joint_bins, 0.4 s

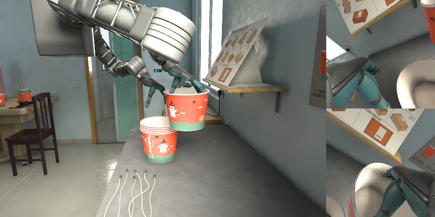R joints 59 46 -85 131 26 -99 102, 423 -135 299, 1 0 -100, 94 -35 0, 96, tips 10 -21 119, 23 117 119, 4 128 120, -16 126 112. L joints 34 43 -76 132 6 -96 89, 369 110 235, 0 0 -100, -98 -20 0, 96, tips 15 12 123, 21 -104 125, 4 -106 125, -13 -107 122. Torso joints 556. Base. Camera 101 -958 453, 26 94 -21, 96 -27 -2

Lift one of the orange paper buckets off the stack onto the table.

109 159 133 110 128 131 173 255 128 128 128 128 128 128 128 128 128 128 128 128 127 59 113 89 108 91 146 255 128 128 128 128 128 128 128 128 128 128 128 128 128 128 128 128
